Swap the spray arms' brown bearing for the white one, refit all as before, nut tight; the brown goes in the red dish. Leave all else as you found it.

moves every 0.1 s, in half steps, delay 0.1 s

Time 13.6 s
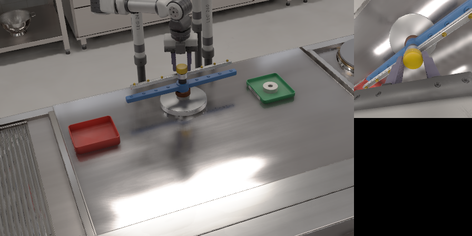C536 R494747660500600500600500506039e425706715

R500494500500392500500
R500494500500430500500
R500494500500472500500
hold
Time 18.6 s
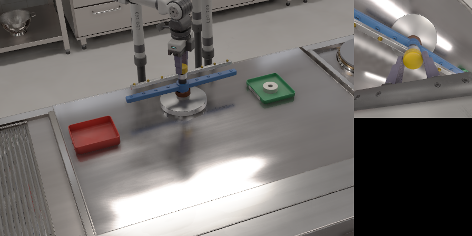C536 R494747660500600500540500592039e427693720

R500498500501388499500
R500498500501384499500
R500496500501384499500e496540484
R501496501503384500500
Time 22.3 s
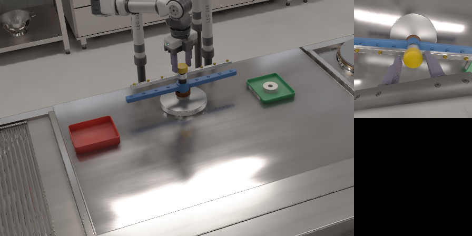C536 R494746660500600500577500564050e425707714

R500502500500546500500
R500500500500588500500
R500500500499612501500
R499500501499616501500
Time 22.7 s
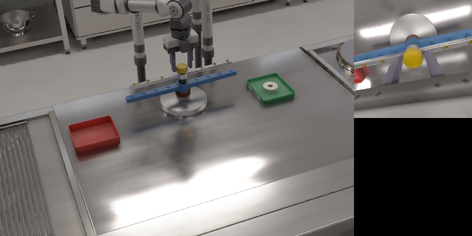C536 R494746660500600500596500527050e425705715

R500500500500616500500
R500500500500616500500
R500502500500616500500
R500500500499616501500
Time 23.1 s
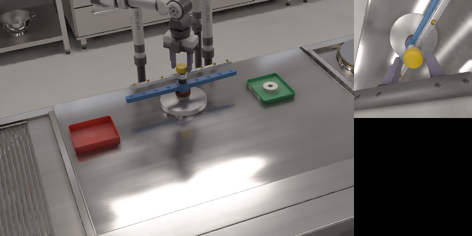C536 R494746660500600500585500447050e426699717

R499500501499616501500e501486507
R500500500499616501500
R500502500499616499500e499500501
R500500500497616500500e497502500
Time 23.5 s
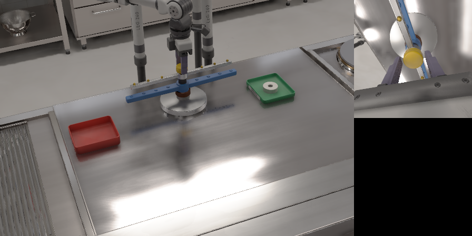C536 R494746660499600500517500402050e427695719

R500500500499616501500e496514496
R500500500500616500500e500506497
R500500500500616500500e501496501
R500500500499616501500e500500500
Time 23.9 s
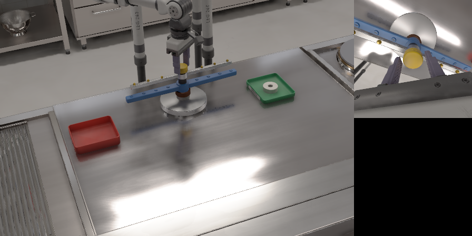C536 R494746660500600500439500421050e426696719

R500500500499616501500
R500502500500616500500e499506499
R499500501500616500500e499500501
R500500500499616501500e499504499
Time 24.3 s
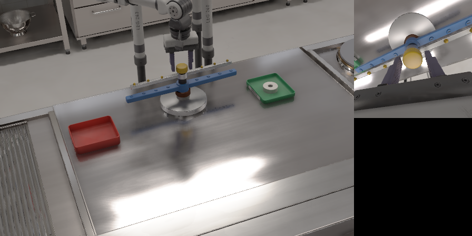C536 R494746660500600500400500492050e426695719

R500500500499616501500e500500500
R500502500499616501500e500500500
R500502500500616500500e500502500
R500500500500616500500e501494501
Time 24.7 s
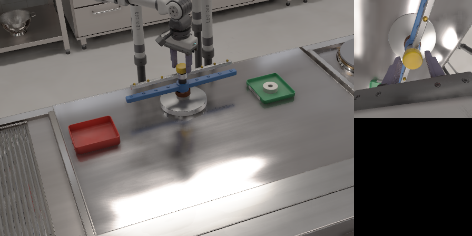C536 R494746660500600500427500569050e426695719

R500500500500616500500e499504499
R500500500499616501500e500498500
R500500500499616501500
R500500500499608501500
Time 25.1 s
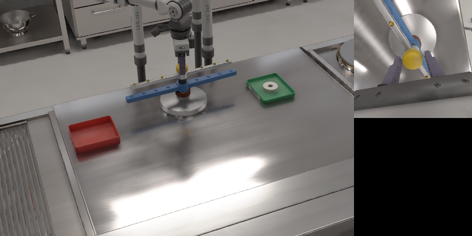C536 R494747660500600500502500600050e426695719

R500500500500570500500
R500500500
hold
R500500500500500500476
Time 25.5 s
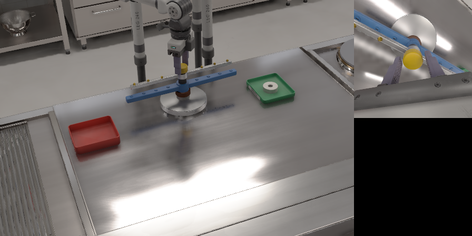C536 R494747660500600500542500591050e427690720

hold
R500500500
hold
hold
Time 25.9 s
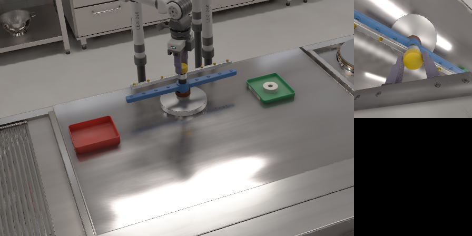C536 R494747660500600500542500591039e427690720

hold
R500500500500492500500
R500498500500452500500
R500498500500410500500
R500496500500390500500e492542486
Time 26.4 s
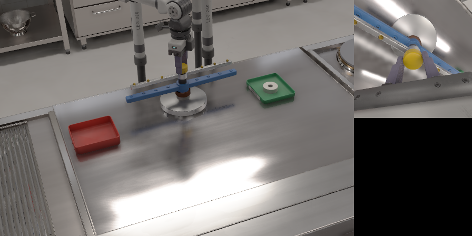C536 R494747660500600500530500595038e427691720

R500496500501386499500
R501496501501384499500
R501494501501384499500
R501494501501384499500
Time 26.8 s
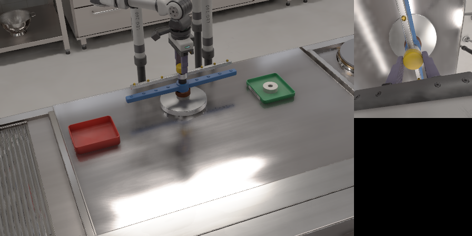C536 R494747660500600500452500588038e425700717

R500494503503384500500
R500492503503384500500e501504496
R500492503503384500500e501498499
R500492503503384500500e501500499
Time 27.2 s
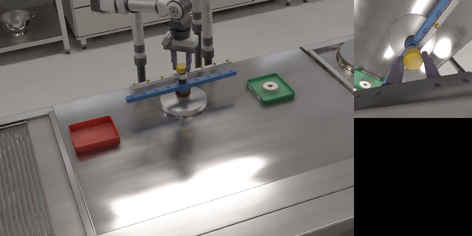C536 R494746660500600500403500523038e425705716

R500494503501382499500e501492501
R499494501501384499500
R499494501500384500500e500506497
R499494501503384500500e501494501
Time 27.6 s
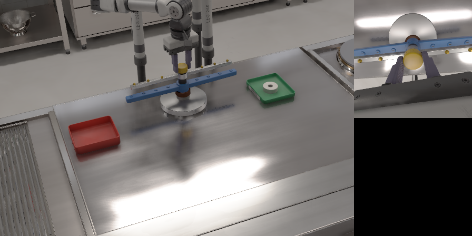C536 R494746660500600500418500443038e425704716

R499494501503384500500
R499494501501384499500e501494501
R499494501503384500500e500492503
R499494501503384500500
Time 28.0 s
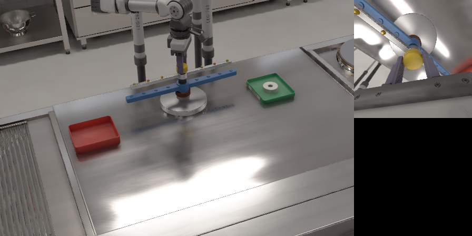C536 R495746660500600499487499401038e425705716

R497492500503384500500e501492501
R497492500503384500500e503490500
R497494500503384500500e503498497
R497494500501384501500e504492499
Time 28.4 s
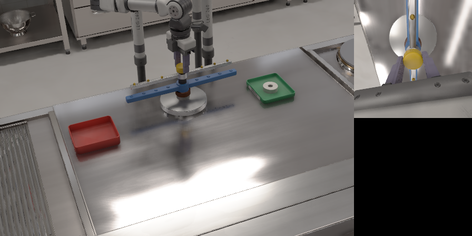C536 R494746660501600499565499424038e425704716

R497494500501384501500
R499494499501384501500e504502496
R499494499501384501500e504492499
R499494499501384501500
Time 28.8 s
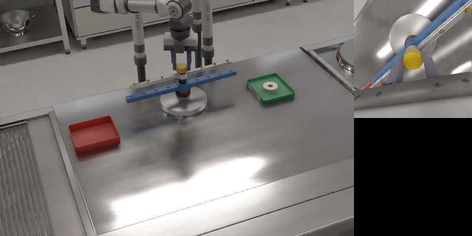C536 R494746660501600500600499497038e425705716

R499494499500392500500
R499494499500430500500
hold
R500494500499496501500
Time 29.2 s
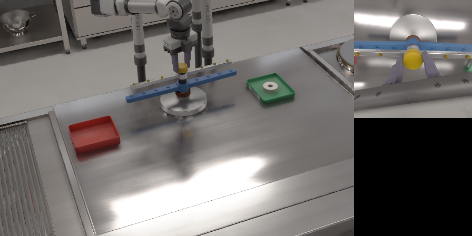C536 R494746660500600500578500562038e425708715

hold
hold
R500494500500500500512
hold
hold
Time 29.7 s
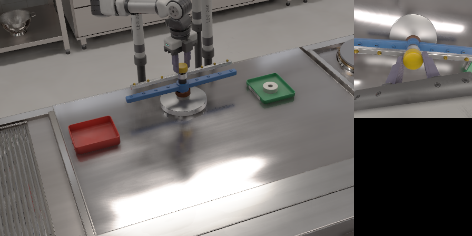C536 R494746660500600500577499564038e425708715

R500494500
R500500500500508500500
R500502500500546500500e501480507
R500502500499588501500
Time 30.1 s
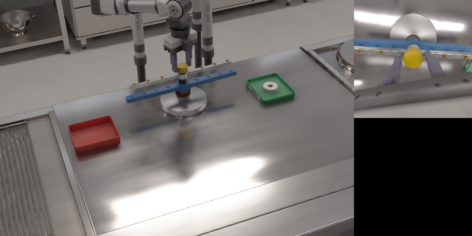C536 R494745660500600500580500560050e425707715

R499500501499612501500
R500500500500616500500
R500500500500616500500
R500500500500616500500
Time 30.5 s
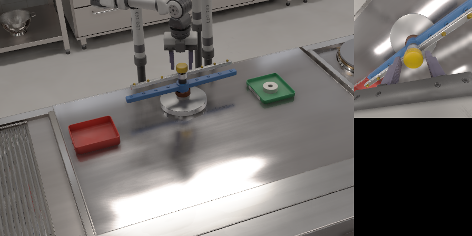C536 R494745660500600500599500486050e425701717

R500500500500616500500
R500502500500616500500e501488504
R500500500499616501500e500492503
R500500500499616501500e499500501
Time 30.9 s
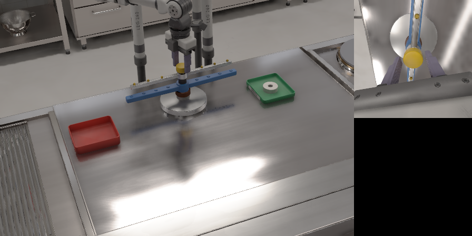C536 R494746660500600500556500417050e426695719

R499500501499616501500e499500501
R500502500500616500500e500496503
R500500500500616500500e500500500
R500500500499616501500e500496503
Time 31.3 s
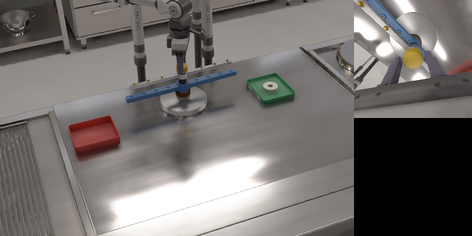C536 R494746660500600501476500403050e426694719

R500500500499616501500e499506499
R500500500499616501500e499500501
R500500500499616501500e497510497
R500500500499616501500
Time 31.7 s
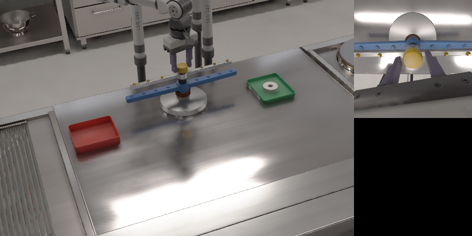C536 R494746660500600500412500452050e426695719

R500502500500616500500e499504499
R500500500500616500500e499504499
R500500500499616501500e500500500
R500500500499616501500e500500500
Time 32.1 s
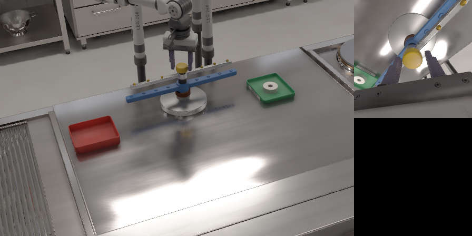C536 R494746660500600500406500533050e426695719

R500500500499616501500
R500502500500616500500e499504499
R500500500500616500500e500502500
R500502500500616500500
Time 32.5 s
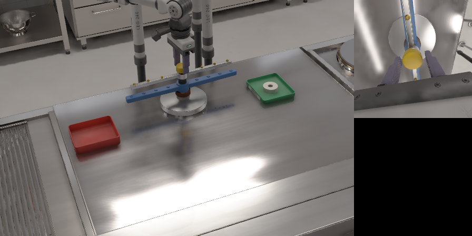C536 R494746660500600500461500592050e426694719

R499500501499616501500
R500498500499608501500e500492503
R500500500500570500500
Re497514494
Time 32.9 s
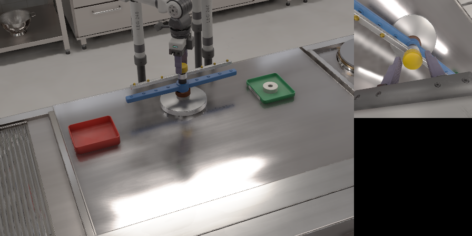C536 R494746660500600500537500593050e427691720

R500500500500504500500
R500498500500500500476
hold
hold
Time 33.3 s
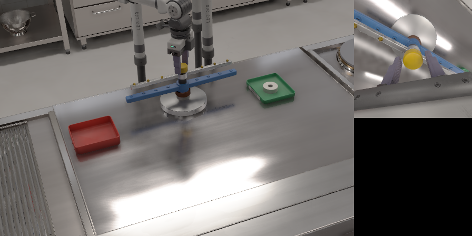C536 R494746660500600500542500591050e427693720

hold
hold
hold
R500500500500492500500
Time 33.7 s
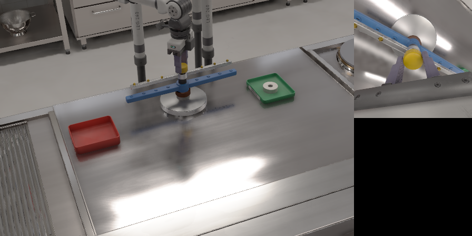C536 R494746660500600500542500591039e427693720

R500500500500456500500
R500498500500418500500
R500498500500396500500
R501498501500392500500e495538486
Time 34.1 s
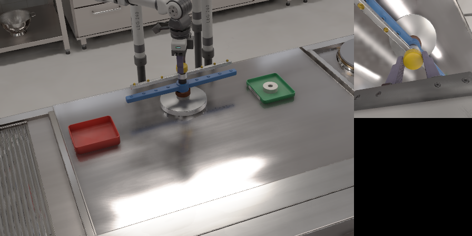C536 R494746660500600500504500600038e426695719

R501496501501392499500
R501496501501392499500
R501494501501392499500
R500494503501392499500e501508496
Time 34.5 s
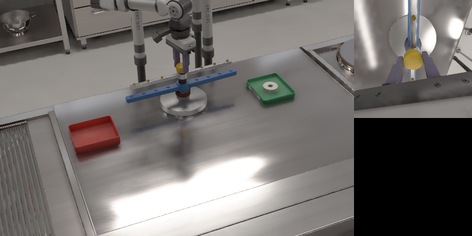C536 R494746660500600500433500574038e425702716

R500494503501392499500e501494501
R500494503503392500500
R500494503503392500500e501500499
R499494504503392500500e501492501
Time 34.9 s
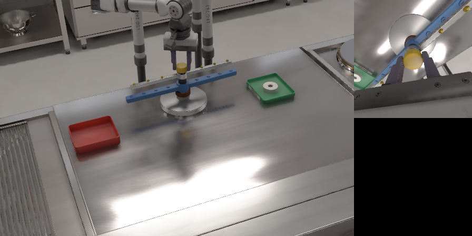C536 R494746660500600500400500506038e425704716

R499494504501392501500
R499494504503392500500e500500500
R499494504503392500500e501494501
R497494503501392501500
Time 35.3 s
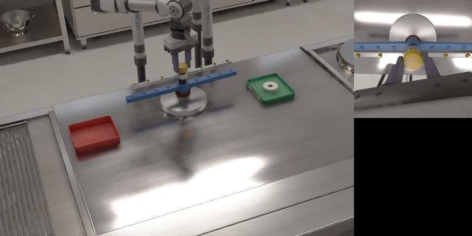C536 R495746660500600500425500434038e425704716

R497494503503392500500e500498500
R497494503503392500500e500492503
R497494503503392500500
R496494501503392500500e500498500
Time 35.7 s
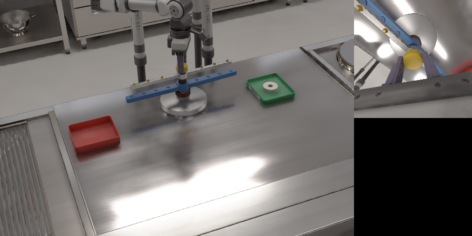C536 R495746660500600499492499400038e425704716

R496494501503392500500e500490503
R496494501503392500500
R496494501503392500500e503488503
R497494500501392501500
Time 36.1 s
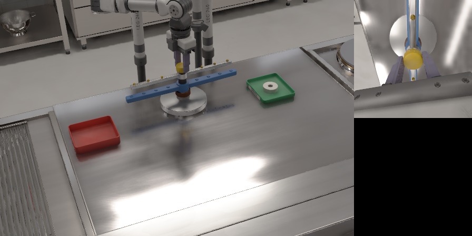C536 R495746660500600499565499424038e425705716

R497494500501394501500
R496494499501400501500e503492500
R497496500501436501500e504472507
R499500499500474500500
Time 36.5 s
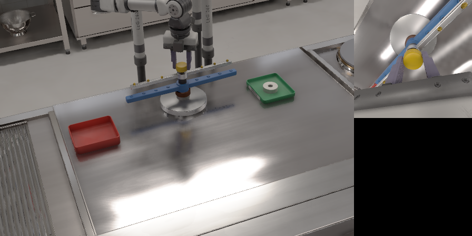C536 R494745660500600500599500486038e425704716

hold
R499500499
R499496499
R499478496499502501500
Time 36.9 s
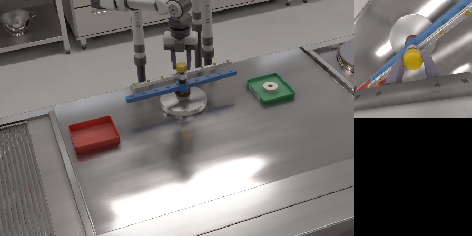C536 R494745660501600500600499491038e425702716

R499460490499506501500
R500462472500518500500
R499478448500530500500
R498500432500536500500
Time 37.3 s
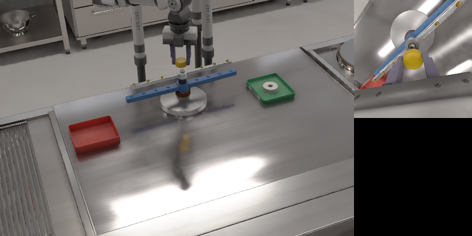C536 R494738656500600500598500482038e427699716

R498514426499540501500
R498530429499540501500
R498542435499540501500
R499556445499540499500
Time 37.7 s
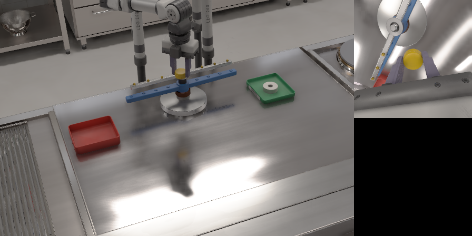C536 R494742641500600500590500456038e435699709

R498562452497540500500
R499566456499540501500
R499568459499540501500
R499568462500540500500
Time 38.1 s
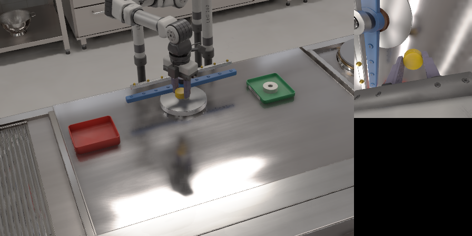C536 R493755631499600500573501432038e439705704

R499570465499540499500
R500570472499540499500
R499570479499538501500
R499564490499526501500
